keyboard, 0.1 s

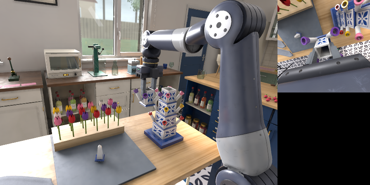R 55 243 687, -1 100 -3, 86 2 51, 40. Base. Camera 553, 2 34 94, 100 -5 0

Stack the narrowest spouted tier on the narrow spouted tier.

> d13 r17 w16 x12
